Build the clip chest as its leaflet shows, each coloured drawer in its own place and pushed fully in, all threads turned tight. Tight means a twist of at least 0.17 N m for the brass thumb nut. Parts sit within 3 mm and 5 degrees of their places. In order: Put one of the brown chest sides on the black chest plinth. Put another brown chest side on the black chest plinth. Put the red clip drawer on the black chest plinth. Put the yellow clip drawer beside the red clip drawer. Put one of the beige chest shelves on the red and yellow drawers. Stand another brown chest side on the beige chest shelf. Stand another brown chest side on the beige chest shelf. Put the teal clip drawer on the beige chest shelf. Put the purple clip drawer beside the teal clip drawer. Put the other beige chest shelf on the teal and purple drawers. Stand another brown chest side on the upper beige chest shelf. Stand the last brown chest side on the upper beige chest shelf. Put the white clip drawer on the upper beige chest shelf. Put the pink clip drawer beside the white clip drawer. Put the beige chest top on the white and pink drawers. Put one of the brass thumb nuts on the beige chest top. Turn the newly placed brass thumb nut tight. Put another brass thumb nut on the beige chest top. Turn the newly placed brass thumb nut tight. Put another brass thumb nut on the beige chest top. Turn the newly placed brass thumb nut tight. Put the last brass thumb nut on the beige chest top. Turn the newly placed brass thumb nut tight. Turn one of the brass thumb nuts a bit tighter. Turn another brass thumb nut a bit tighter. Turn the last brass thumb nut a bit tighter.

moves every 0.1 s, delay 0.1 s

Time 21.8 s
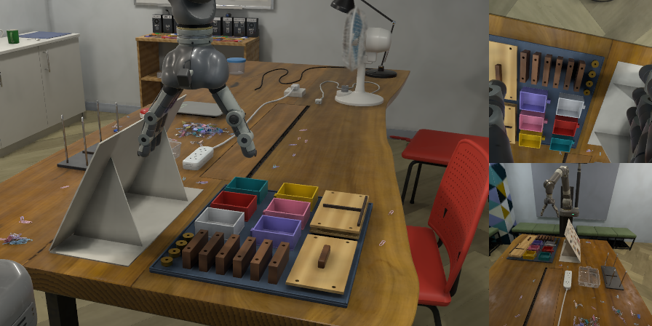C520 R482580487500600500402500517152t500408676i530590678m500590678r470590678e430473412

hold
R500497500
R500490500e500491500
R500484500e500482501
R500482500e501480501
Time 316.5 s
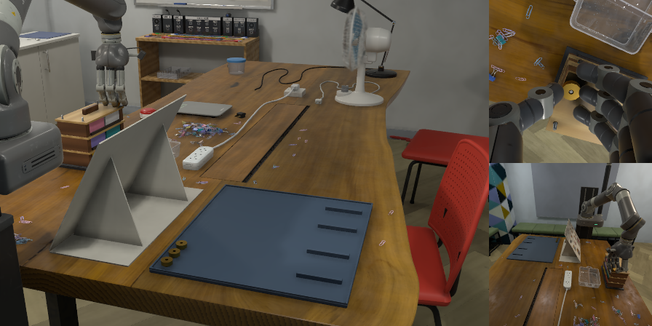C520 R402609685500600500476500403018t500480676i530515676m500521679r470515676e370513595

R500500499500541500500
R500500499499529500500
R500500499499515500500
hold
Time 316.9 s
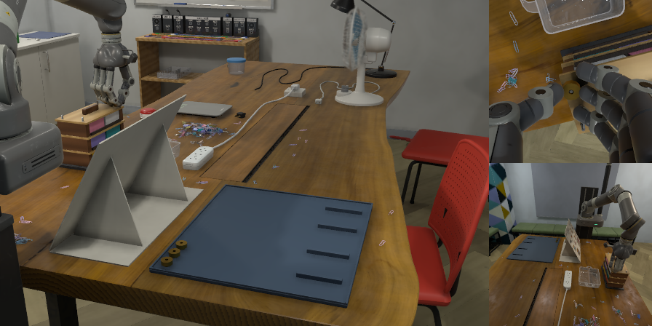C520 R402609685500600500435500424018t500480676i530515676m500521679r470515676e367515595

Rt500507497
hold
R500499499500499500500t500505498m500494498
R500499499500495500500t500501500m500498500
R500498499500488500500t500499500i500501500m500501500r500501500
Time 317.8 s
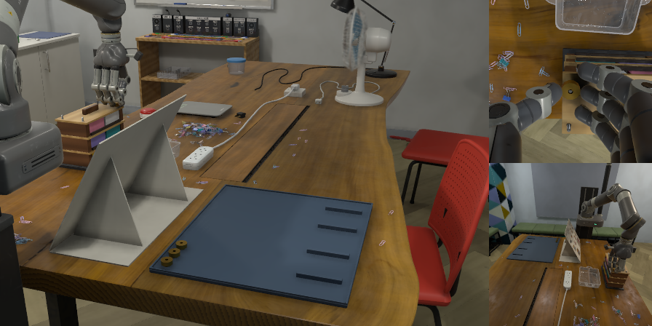C520 R402609684500600500481500402025t500476676i530518676m500525679r470519676e370512595

R500500500500451500500t500496500i500506501m500501499r500506501
R500500500500450500500i500505501r500504501
R500499500500450501500i500503501r500503501
R500499500500450500500
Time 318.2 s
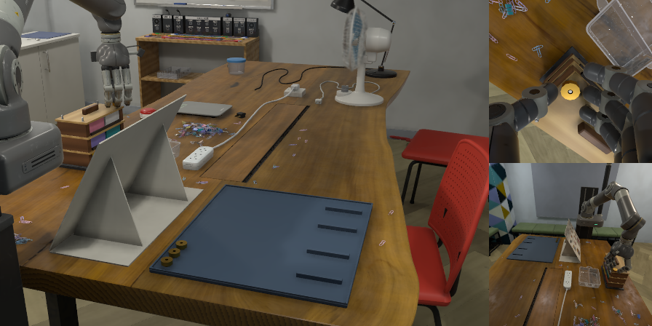C520 R402609684500600500555500417030t500472676i530524677m500525678r470524677e376510594

R500500500500451500500
R499500500500451500500
R500499500500450500500
R501500499500452500500
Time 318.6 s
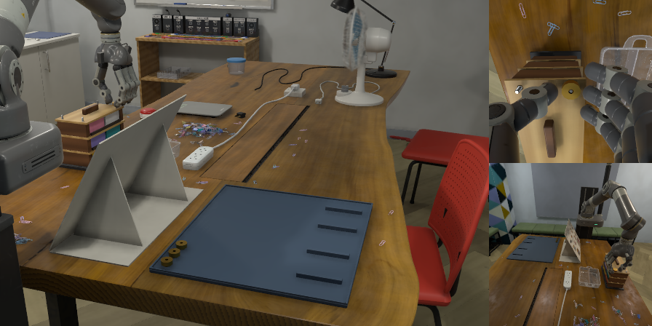C520 R402609685500600500598500478030t500472676i530525678m500526678r470525678e381508593

R500500500500458500500
R500500500499465500500
R500500500499474500500
R500502500500482500500
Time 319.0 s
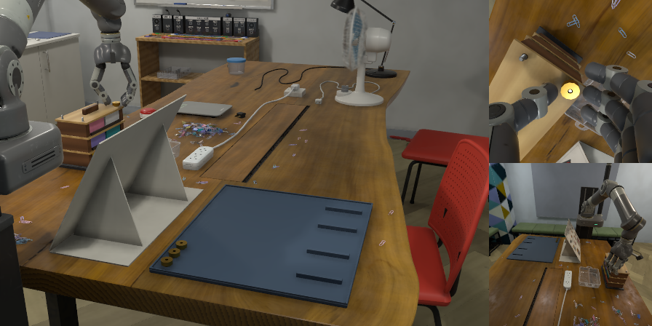C520 R402609685501600500595500532030t500472676i530525678m500526678r470525678e385507593

R500501500500491501500
R501500499500497500500
R500500500500500500500
R499500500
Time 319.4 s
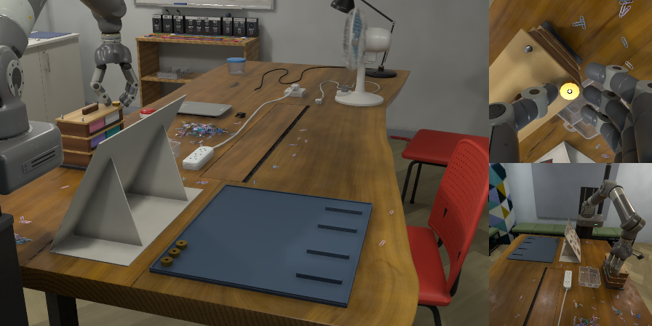C520 R402609685500600500591500541030t500472676i530525678m500526678r470525678e386507593

Rt500505500i500495500m500495500r500496500
R501500500500502500500
R500499500500506500500t500505500r500495500
R500499500500515500500t500505500i500495500m500495500r500495500
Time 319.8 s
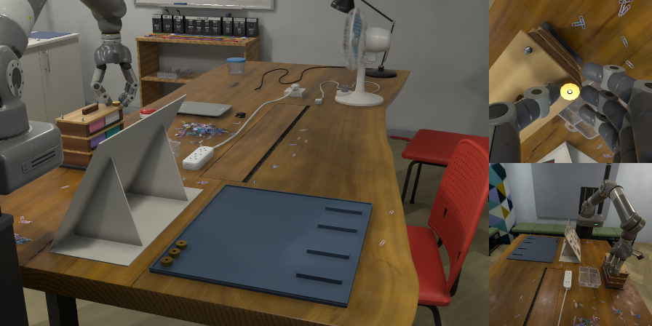C520 R402609685500600500593500536022t500476676i530521678m500522678r470522678e386508593

R500500500500525500500t500501500i500499500m500499500r500500501
R500500500500535500500t500504498i500499499m500498499r500500499
R500500500500543500500t500506497i500499499m500497499r500499499
R500500500500547500500t500507497i500498499
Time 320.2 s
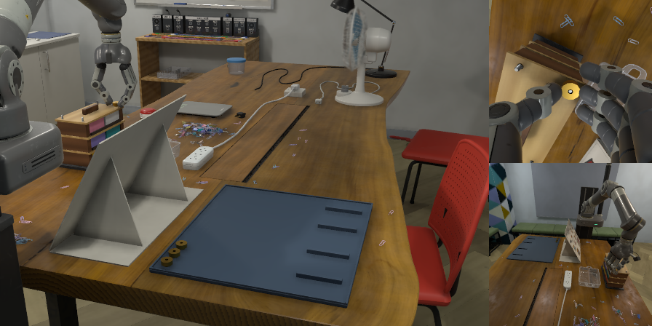C520 R401609685500600500599500486020t500478675i530519677m500521678r470520677e382508593

R501501499500548500500i500498500m500495499r500498500
R501501500500548499500t500505499
R501501500500549499500t500501500i500500501m500497499r500500501
R501501500500549500500i500501500r500501500
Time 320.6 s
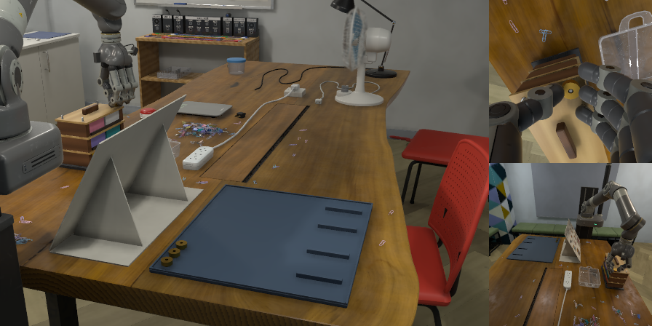C520 R401609685500600500563500422017t500480675i530517677m500521678r470518677e376510594

R501501500500549500500
R501502500500549500500
R500502499500549500500t500502500i500499500m500496499r500499500
R500501499500549500500
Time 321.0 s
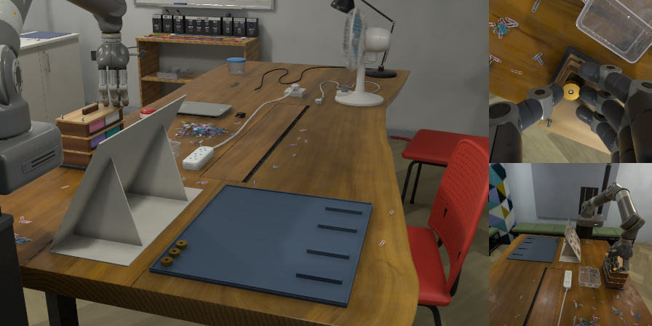C520 R402609685500600501492500400018t500479675i530518677m500521678r470519677e371512595

R500501500499546499500
R500502500499538500500
R499501500500528500500t500503499m500495499e488509502
R500501499500515500500
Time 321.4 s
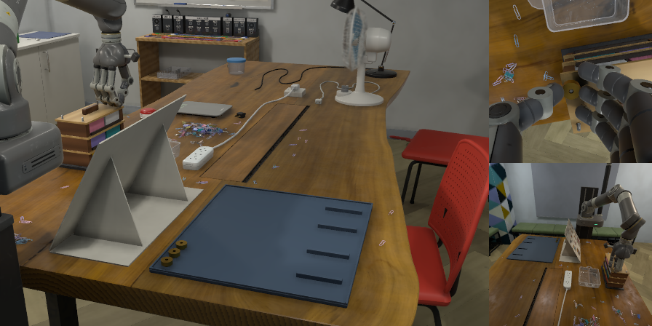C520 R402609685500600500438500421017t500480675i530517677m500521678r470518677e366516596

hold
hold
Rt500502500m500497499
Rt500501500m500499500
Rt500499500i500501500m500501500r500501500e496504501
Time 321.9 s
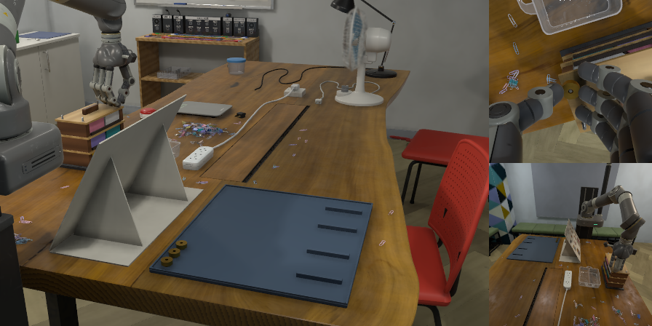C520 R402609684500600500435500424017t500480675i530517677m500520678r470518677e365516596

Rt500498500i500503500m500503500r500503500
Rt500496500i500504500m500504500r500504500
Rt500495500i500506500m500505500r500506500
R500500500t500493500i500506500r500505500
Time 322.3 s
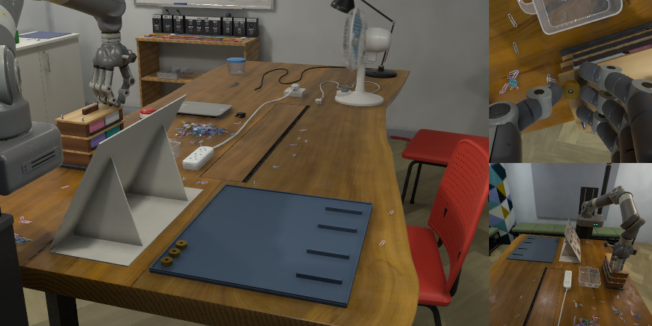C520 R402609684500600500435500424023t500477675i530520677m500523678r470521677e364517596

Rt500495500i500505501m500502500
Rr500502501
hold
Ri500501500r500501500
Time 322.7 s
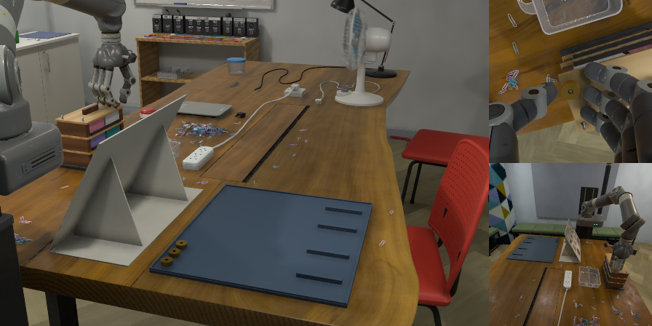C520 R402609685500600500435500424031t500472676i530525678m500526678r470525678e364517596

hold
R500498500e496502500
R501491499
R503483497500498500500
R511474490500493500500
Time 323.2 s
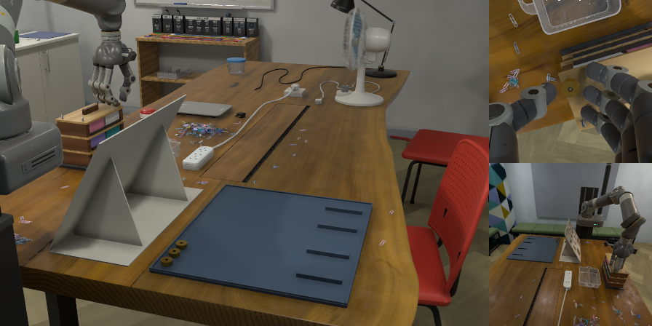C520 R402605684500600500436500423031t500471676i530526678m500526678r470526678e364516595

R519469481500486500500
R528471471500479500500
R533477464499475500500
R534481461499473500500
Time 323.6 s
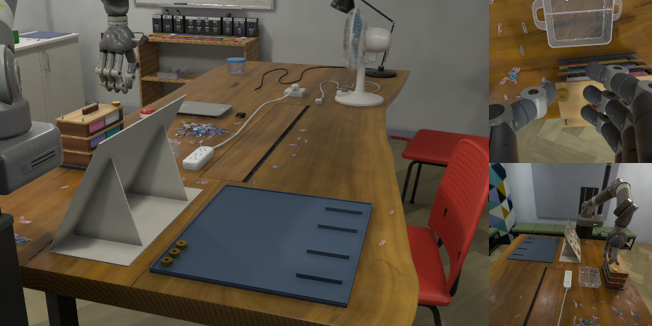C520 R413593672500600501462500408031t500471676i530526678m500526678r470526678e367501588

R532482460499473500500e518464474
R531481458499474500500e520465472
R530482457499474500500
R529483456499474500500
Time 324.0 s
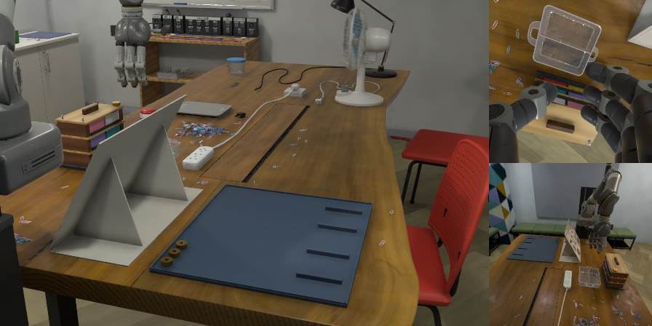C520 R427585654500600501502501400031t500471676i530526678m500526678r470526678e375486575

R527483455499475500500
R526483454500476500500
R525484453500476500500
R523485453499476499500
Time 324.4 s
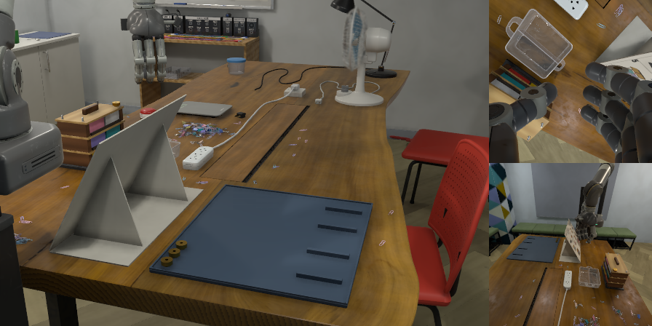C520 R439578633500600501539501408031t500471676i530526678m500526678r470526678e382474560

R522486452499476499500
R521487451499476500500
R521489450499477500500
R520493449499477500500
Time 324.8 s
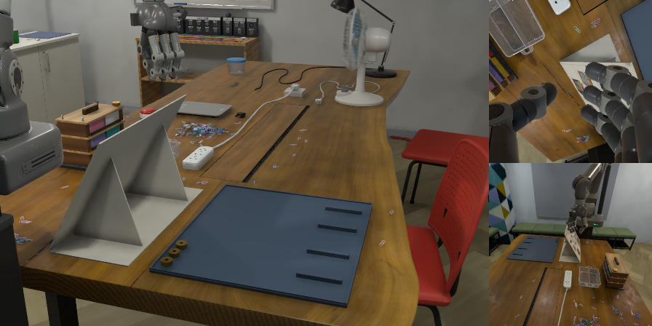C520 R447573614500600501567501426031t500471676i530526678m500526678r470526678e386467547

R518496448498478500500
R517498448499478500500
R516500448499478500500
R515501447499478500500
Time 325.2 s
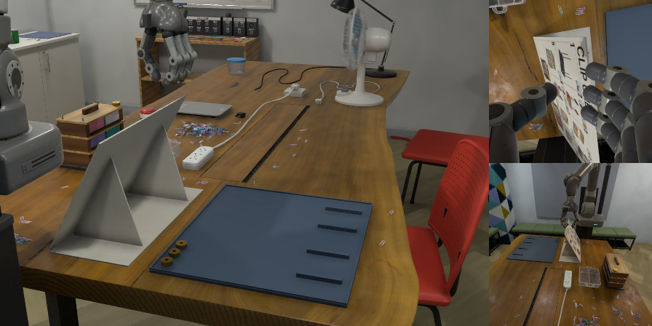C520 R456572588500600501590500457031t500471676i530526678m500526678r470526678e389461527

R514501447499479500500
R513502447499480500500
R513503447499480500500
R512507447499480500500
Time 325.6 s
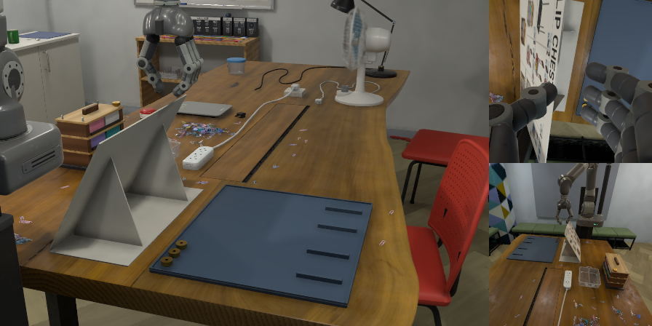C520 R461572568500600501599500484031t500471676i530526678m500526678r470526678e390460516

R511512448499480500500
R510517449499481500500
R509522452499483499500
R507528455499484499500
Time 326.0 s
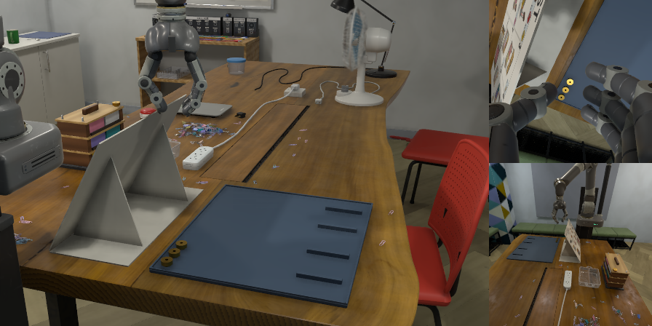C520 R466580542500600501599500517031t500471676i530526678m500526678r470526678e389459508

R506533457499485500500
R506535458499486500500
R506537461500486499500
R504542471500490499500
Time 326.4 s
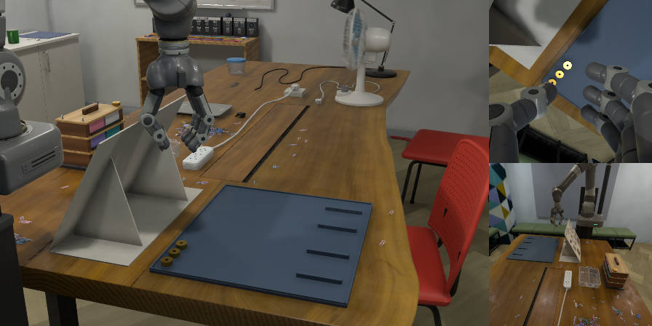C520 R469596523500600501592500539031t500471676i530526678m500526678r470526678e395460519

R503548482499494499500
R502553493
R501554498
R499551500e545524520
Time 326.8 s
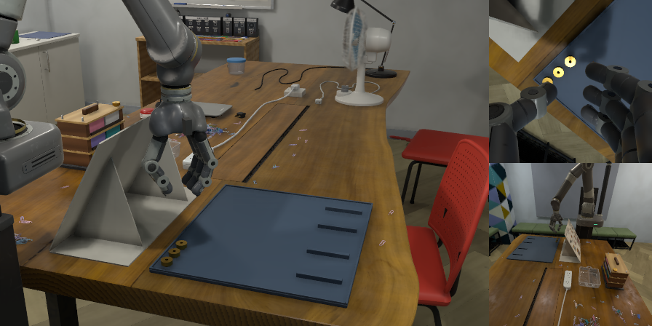C520 R470618518500600499590501544031t500471676i530526678m500526678r470526678e415469535

R499546501e541522511
R500533502e530516502
R500519502e518509498
R500508502e507504497
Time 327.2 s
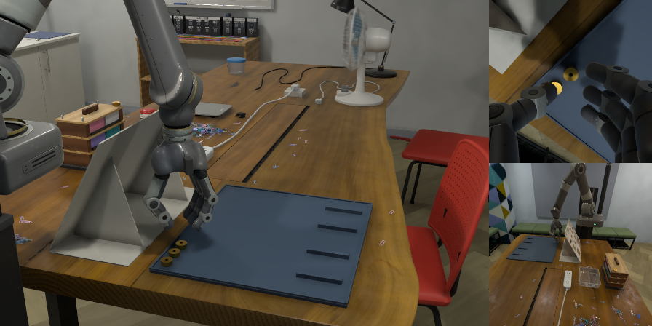C520 R470634518500600499590500543031t500471676i530526678m500526678r470526678e429477539

R499502501501500500500e502501498
R500499500
hold
hold
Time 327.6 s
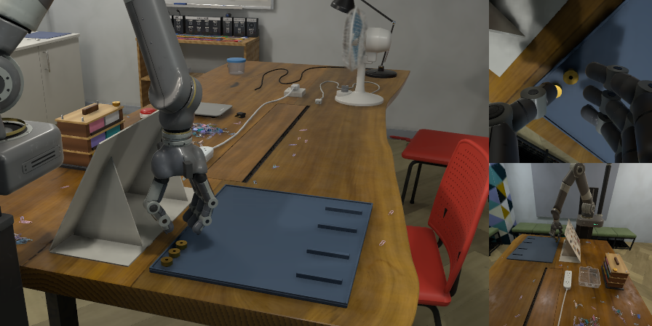C520 R469634518500600500590500543031t500471676i530526678m500526678r470526678e429477538

R500501501
R500505501
R500511501
R500516501
R500518501
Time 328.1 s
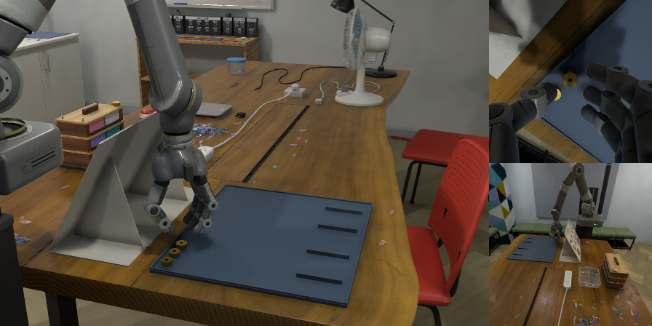C520 R469637519500600500590500544031t500471676i530526678m500526678r470526678e432478538

R501515501
R501511501
R503506502
R506502502
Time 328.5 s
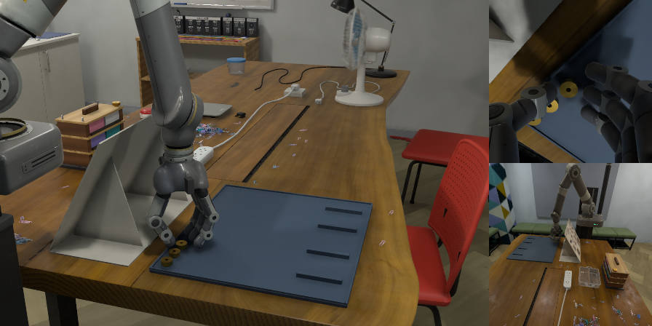C520 R470643519500600500590500543031t500471676i530526678m500526678r470526678e438482537

R506500503
R504501503
R502503501
R501504500t500501500
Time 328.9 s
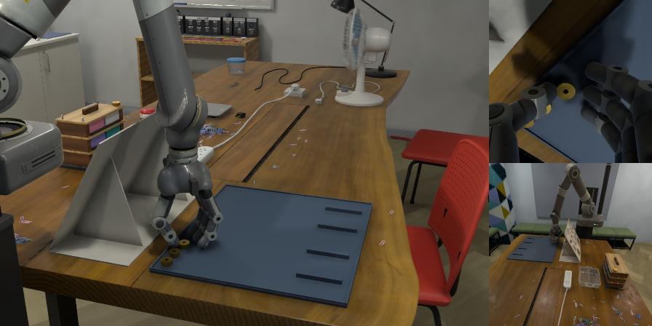C520 R472644520500600500590500543032t500471676i530526678m500526678r470526678e439484538

hold
hold
hold
R500501500500499500500
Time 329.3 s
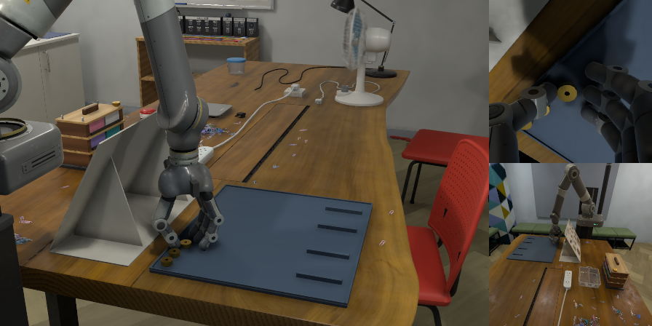C520 R472645520500600500590500543031t500471676i530526678m500526678r470526678e440484538

Rt500504500i500496500m500496500r500497500
Rt500510500i500495500m500495500r500491500
Rr500496500
Rt500505500i500495500m500494500r500496500
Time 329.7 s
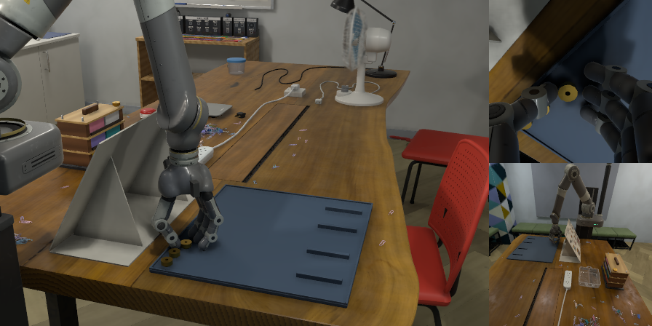C520 R472645520500600500590500544026t500475676i530522678m500524678r470521678e440484538

Rt500505500i500495500m500498500r500496500
R501501501t500502499i500501500r500501500
Rt500506498i500500499m500497499r500499500
Rt500510496i500498499m500495498r500498499
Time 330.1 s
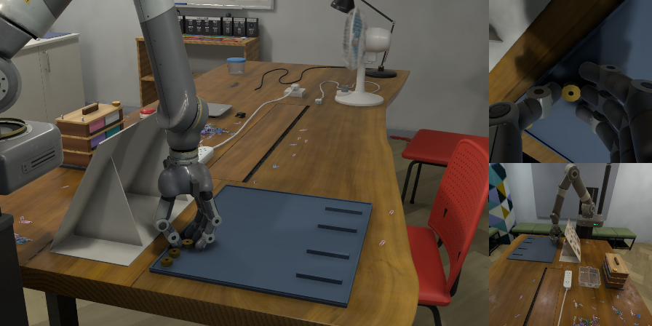C520 R472645520500600500590500544022t500477676i530519678m500523679r470519678e440484538

R501500500t500513495i500495498m500493497r500495498
R500494500t500511496i500496499m500493498
R500484500t500508498r500498500
R500469501t500502500i500501501m500492498r500502501
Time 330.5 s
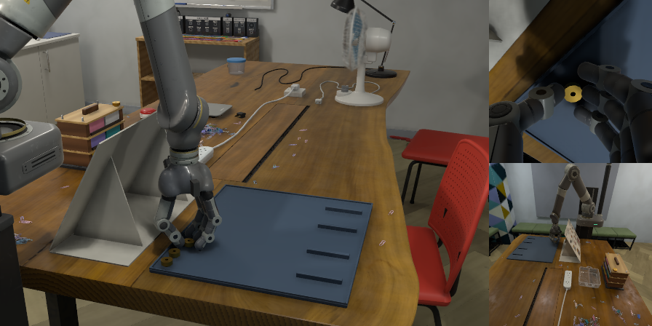C520 R472643520500600500590500544019t500482675i530516676m500525679r470515676e437482538

R500457500t500501500i500503501
R499450500i500502500m500491497
R499447500t500504498m500491497r500500499
R500446500t500506498i500499500r500499500
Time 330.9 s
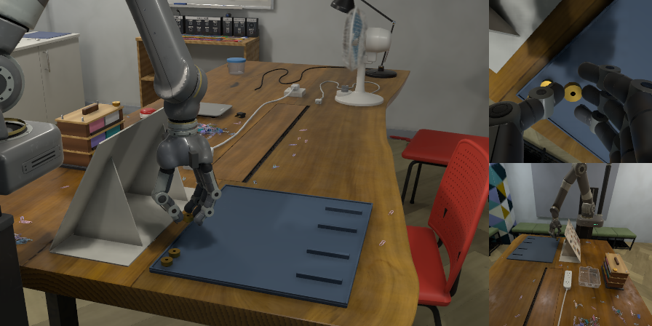C520 R472627520501600501590499544020t500480676i530518677m500524679r470517677e423473538

R500446501t500508497m500491497r500498499
R499447508499496501500t500509497i500498500
R496450517499491501500i500498499m500490497r500498499
R493457529499485501500t500509497i500497499m500489497r500498500
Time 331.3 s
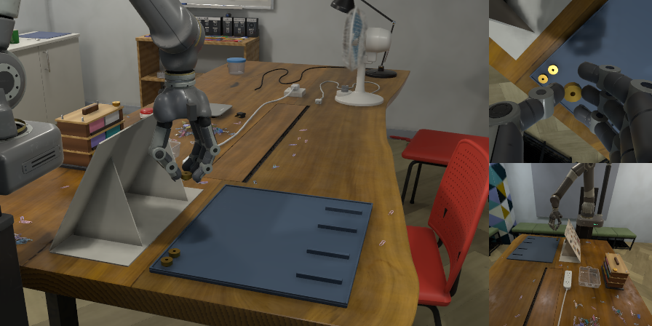C520 R471600523501600501588499548019t500481675i530516677m500524678r470515676e398461523

R491464538499480501500
R490466542499478501500m500488497
R489466543500477500500m500487496r500499500
R487468543500476500500
